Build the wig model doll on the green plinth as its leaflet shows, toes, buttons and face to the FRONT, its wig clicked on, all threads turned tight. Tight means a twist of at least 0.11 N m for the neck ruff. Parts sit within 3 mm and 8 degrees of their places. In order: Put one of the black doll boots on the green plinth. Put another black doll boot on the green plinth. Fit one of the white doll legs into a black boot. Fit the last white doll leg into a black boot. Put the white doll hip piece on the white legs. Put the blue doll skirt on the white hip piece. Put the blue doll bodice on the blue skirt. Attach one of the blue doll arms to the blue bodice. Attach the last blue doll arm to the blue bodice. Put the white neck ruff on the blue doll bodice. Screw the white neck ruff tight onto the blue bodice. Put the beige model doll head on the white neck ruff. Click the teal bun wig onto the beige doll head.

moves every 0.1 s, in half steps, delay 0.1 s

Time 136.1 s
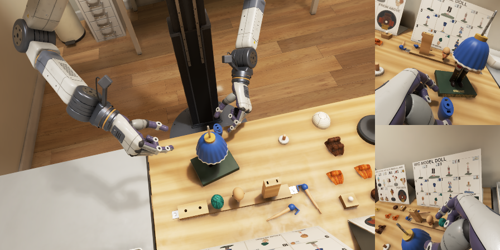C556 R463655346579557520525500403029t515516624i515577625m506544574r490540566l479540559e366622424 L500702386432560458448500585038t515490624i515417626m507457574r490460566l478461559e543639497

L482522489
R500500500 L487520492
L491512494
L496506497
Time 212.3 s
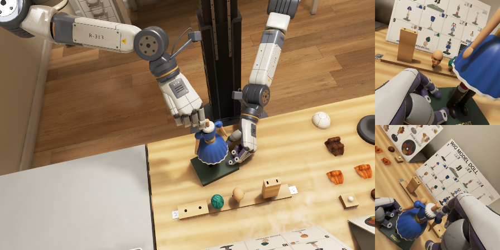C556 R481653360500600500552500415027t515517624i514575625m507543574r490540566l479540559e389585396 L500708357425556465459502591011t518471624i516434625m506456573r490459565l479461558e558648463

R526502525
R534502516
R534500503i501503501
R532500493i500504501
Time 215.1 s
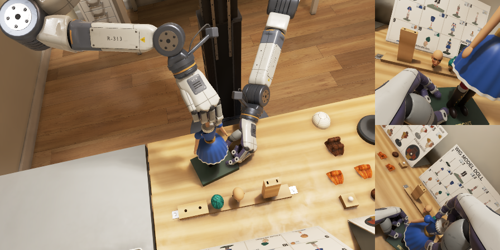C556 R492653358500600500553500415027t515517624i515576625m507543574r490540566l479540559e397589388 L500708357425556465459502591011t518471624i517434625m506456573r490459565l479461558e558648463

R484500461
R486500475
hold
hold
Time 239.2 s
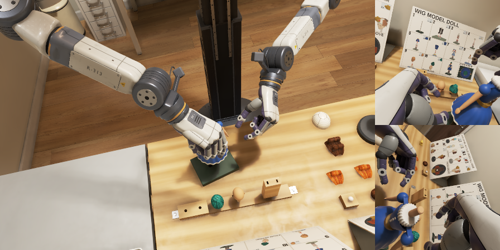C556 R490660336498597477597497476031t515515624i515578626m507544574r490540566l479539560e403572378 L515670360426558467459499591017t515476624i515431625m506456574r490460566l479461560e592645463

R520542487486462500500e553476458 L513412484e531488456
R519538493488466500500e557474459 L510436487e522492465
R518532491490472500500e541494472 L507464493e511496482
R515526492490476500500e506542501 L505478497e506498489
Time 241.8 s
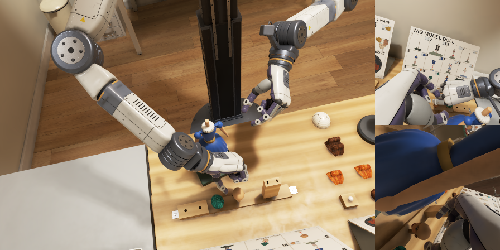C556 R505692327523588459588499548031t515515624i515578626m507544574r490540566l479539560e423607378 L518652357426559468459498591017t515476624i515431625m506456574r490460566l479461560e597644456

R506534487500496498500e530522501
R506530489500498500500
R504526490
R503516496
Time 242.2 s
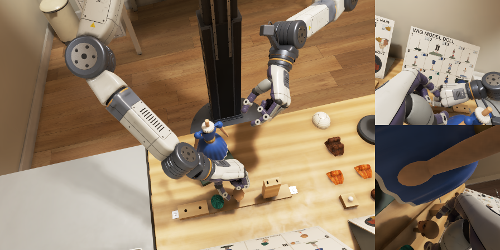C556 R506698324525588460586498550031t515515624i515578626m507544574r490540566l479539560e428611378 L518652357426559468459498591017t515476624i515431625m506456574r490460566l479461560e597644456

hold
hold
R500500500
Rt500506500i500495500
hold
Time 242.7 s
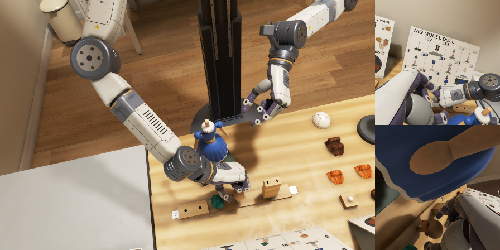C556 R506699324525588460587499550031t515515624i515578626m507544574r490540566l479539560e429611378 L518652357426559468459498591017t515476624i515431625m506456574r490460566l479461560e597644456

Ri500495500
Rt500504500i500494500
Rt500504500i500494500
Rt500504500i500494500
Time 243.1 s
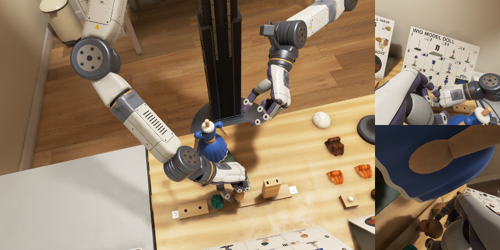C556 R507699324525588460587499550021t515521625i515571626m507544574r490540566l479539560e429611378 L518652357426559468459498591017t515476624i515431625m506456574r490460566l479461560e597644456

Rt500505500i500494500
Rt500505500i500499500
Rt500503499i500496499
Rt500507498i501491497m500500498r500500498l500500499
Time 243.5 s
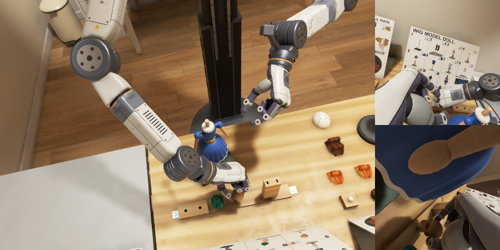C556 R507699324525588460587499550016t515524625i515568626m507544574r490540566l479539560e429611378 L518652357426559468459498591017t515476624i515431625m506456574r490460566l479461560e597644456

Rt500510497i501486496m500500497r500500497l500500497
Rt501511498m500500497r500500497
R500494500t501511497m500500497r500500497l501500497
R500482498i502489497m500500497r500500497
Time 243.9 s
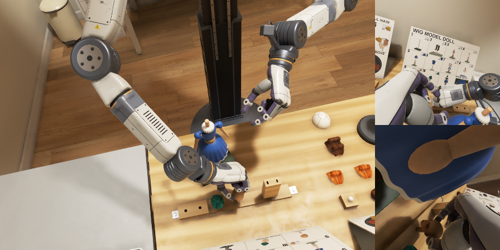C556 R507699324525588460587499550015t515524624i515566625m507544571r490540563l479539557e429611378 L518652357426559468459498591017t515476624i515431625m506456574r490460566l479461560e597644456

R498470498m500500497r500500497l501501498
R500466500m500500497r500500497l500500498
R498468500
R500472500t500511498m500500497r500501497l500500498
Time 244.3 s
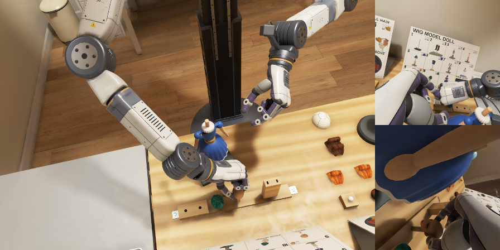C556 R507694324525588460587499550015t516525624i515566625m507544567r490540559l479540554e425608377 L518652357426559468459498591017t515476624i515431625m506456574r490460566l479461560e597644456

R500478500
Rm500500497l500501498
hold
Rm500501498r499501499l500501499
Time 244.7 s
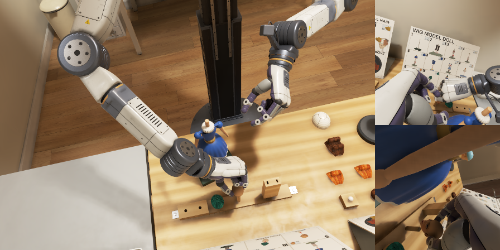C556 R506691324525588460587499550016t515524624i515566625m507544564r491541557l479540552e424606377 L518652357426559468459498591017t515476624i515431625m506456574r490460566l479461560e597644456

hold
R500496500
R497480508500498500500r500502499
R492456515500496500500e470464495
R486430524500494500500
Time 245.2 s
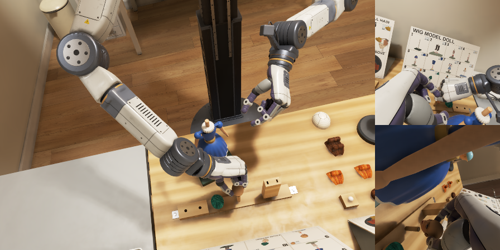C556 R506688325525588460586499551016t515524624i515566625m507545562r490542556l478541551e422604376 L518652357426559468459498591017t515476624i515431625m506456574r490460566l479461560e597644456

R483412530500492502500
R482402536500490502500
R482400536502490502500e449432504
R480398535502490500500e450434508
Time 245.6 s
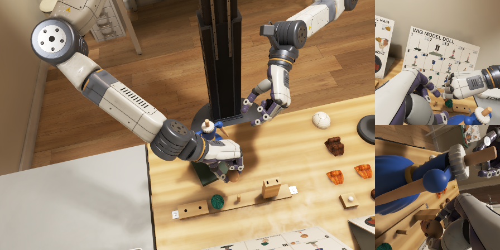C556 R503672331526588460583500555016t515524624i515566625m507545562r490543556l478541551e411591377 L518652357426559468459498591017t515476624i515431625m506456574r490460566l479461560e597643456

R480400535502490500500e454436511
R477402541502490500500
R474406547502490502500
R469412556502490502500 L500500500
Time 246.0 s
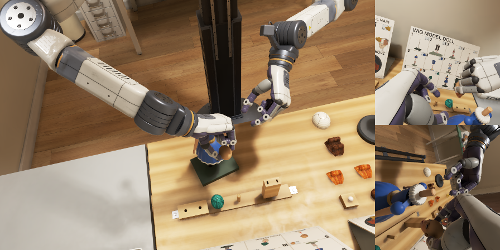C556 R499653338528588463580500560016t515524624i515566625m507545562r490543556l478541551e402580380 L518652357426559468459498591017t515476624i515431625m506456574r490460566l479461560e597644456

R467420564502490502500
R465432569502490500500
R465448565502492500500e457468544
R475484545502494500500
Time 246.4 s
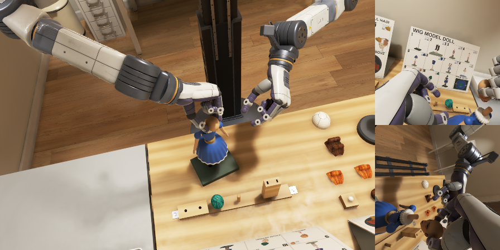C556 R492638350530589465576501565016t515524624i515566625m507545562r490543556l478541551e392573388 L518652357426559468459498591017t515476624i515431625m506456574r490460566l479461560e597644456

R488514522
R497524506
Rt502512497l500501500
hold
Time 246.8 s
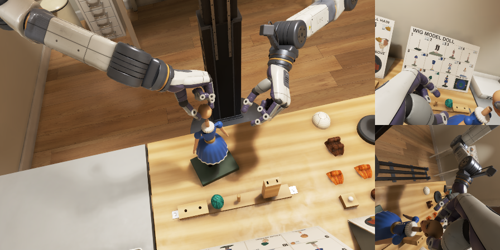C556 R490639355530589466574500567016t515524624i515566625m507545562r490543556l478541551e391573390 L518652357426559468459498591017t515476624i515431625m506456574r490460566l479461560e597644456

hold
hold
hold
hold
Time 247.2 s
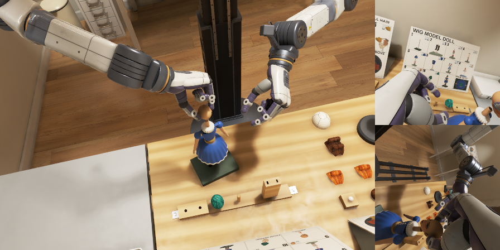C556 R490639355530589466574500567016t516525624i515566625m507545562r490543556l478542551e391573390 L518652357426559468459498591017t515476624i515431625m506456574r490460566l479461560e597644456

R502504502496500499500
R501506504492498501500
R499510504
R498512500
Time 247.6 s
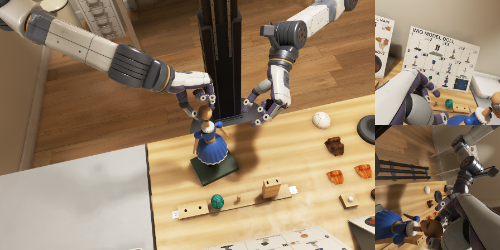C556 R490640355530588463574503567016t516525624i515566625m507545562r490543556l478542551e391573390 L518652357426559468459498591017t515476624i515431625m506456574r490460566l479461560e597644456

R498514500
R500514500
R500514500
R500514500
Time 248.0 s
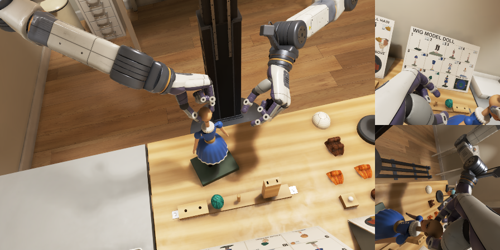C556 R490642355530588463574503567016t516525624i515566625m507545562r490543556l478542551e391574390 L518652357426559468459498591017t515476624i515431625m506456574r490460566l479461560e597644456

R500512500
R500512500
R500514500
R500514500
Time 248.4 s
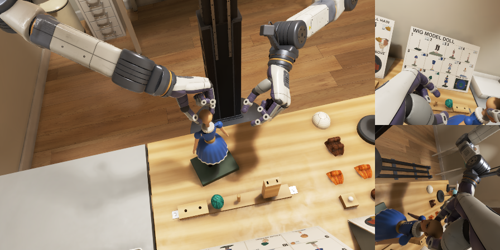C556 R490645355530588463574503567016t516525624i515566625m507545562r490543556l478542551e391575390 L518652357426559468459498591017t515476624i515431625m506456574r490460566l479461560e597644456

Rt500511498
hold
R500500500
hold
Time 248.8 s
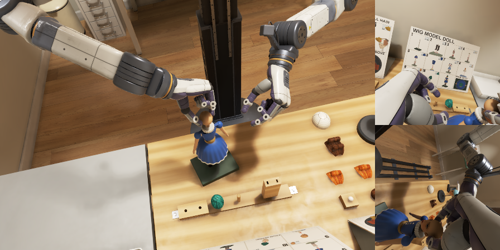C556 R490646355530588463574503567016t515524624i515566625m507545562r490543556l478542551e391576390 L518652357426559468459498591017t515476624i515431625m506456574r490460566l479461560e597644456

hold
hold
hold
hold
Rt501508498i501492498
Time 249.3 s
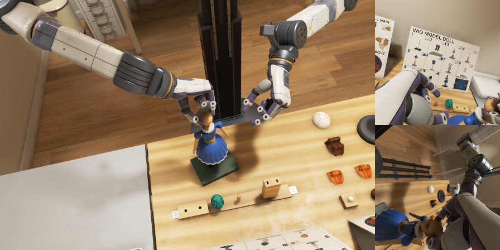C556 R490646355530588463574503567016t515524624i515566625m507545562r490543556l478542551e391576390 L518652357426559468459498591017t515476624i515431625m506456574r490460566l479461560e597644456

Rt500502500i500498500
Rt500499500i500501500
Rt500497500i500503500
Rt500495500i500506500m500500501
Rt500492500i500510500m500499505r500499502l500500503
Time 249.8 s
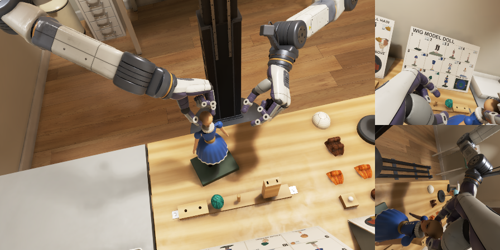C556 R490646355530588463574503567020t515522624i515569625m507545562r490543556l478542551e391576390 L518652357426559468459498591017t515476624i515431625m506456574r490460566l479461560e597644456

Rt500495500i500508500m500499506r500498506l501498505
Ri500504500m499500506r500498504l501497506
Rm499500506r500499506l500499503
Rm500499505r500499505l500500502
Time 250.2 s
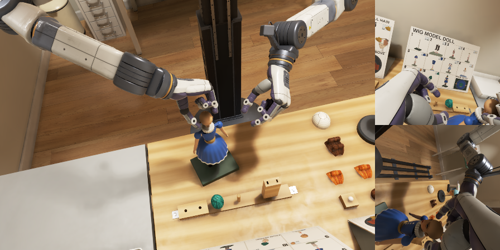C556 R490646355530588463574503567030t515516624i515577625m506544569r490541561l479540556e391576390 L518652357426559468459498591017t515476624i515431625m506456574r490460566l479461560e597644456

R500496502l501499502
R495484507m500500502r500500502l501499502
R490470513r500500501
R485462516l500500501
